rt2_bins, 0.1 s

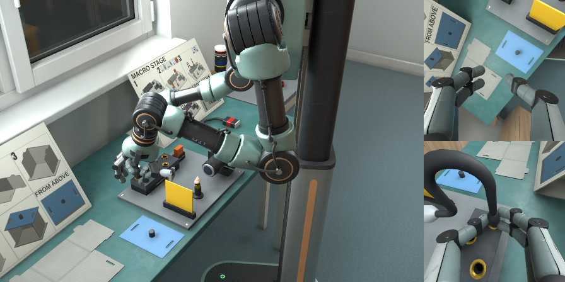R 420 -49 797, 10 78 -62, 99 -12 1, 10, tips 0 -16 144, 12 12 146, -12 11 145. L 363 200 965, 29 -16 -94, -96 -1 -29, 30, tips 0 24 145, 12 -22 147, -12 -23 147. Base. Camera 66 1192 1744, 8 -83 -55, -100 -9 0

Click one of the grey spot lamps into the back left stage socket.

0 128 128 128 128 128 128 255 128 128 128 128 128 128 128 128 128 128 128 128 128 128 128 195 128 128 128 128 128 128 128 128 128 128 128 128
